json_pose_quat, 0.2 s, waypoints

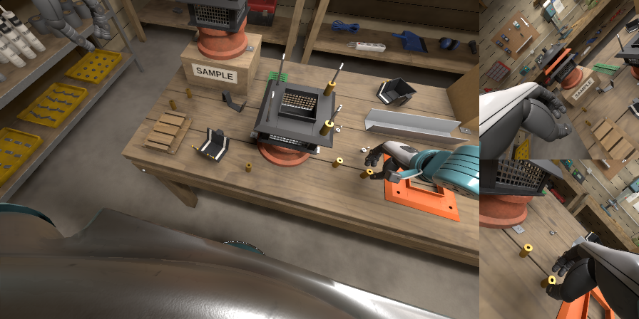R 479 -285 48, -4 -1 -100, 100 7 -4, 25, tips 15 27 124, 24 66 125, 7 68 125. L 440 378 321, 10 -1 -99, -99 9 -10, 21, tips 15 -29 125, 24 -65 126, 7 -65 125. Base. Camera 168 18 513, 45 13 -88, 27 -96 0
{"right": {"position": [0.479, -0.285, 0.048], "rotation": [0.011, -0.681, -0.732, 0.015], "gripper": 0.025, "thumb": [0.015, 0.027, 0.124], "index": [0.024, 0.066, 0.125], "middle": [0.007, 0.068, 0.125]}, "left": {"position": [0.440, 0.378, 0.321], "rotation": [0.035, -0.674, 0.737, -0.038], "gripper": 0.021, "thumb": [0.015, -0.029, 0.125], "index": [0.024, -0.065, 0.126], "middle": [0.007, -0.065, 0.125]}, "base": [0.000, 0.000, 0.000]}

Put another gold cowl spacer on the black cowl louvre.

{"right": {"position": [0.479, -0.285, 0.034], "rotation": [0.010, -0.680, -0.733, 0.014], "gripper": 0.018, "thumb": [0.015, 0.030, 0.124], "index": [0.024, 0.061, 0.125], "middle": [0.007, 0.063, 0.125]}, "left": {"gripper": 0.022}}
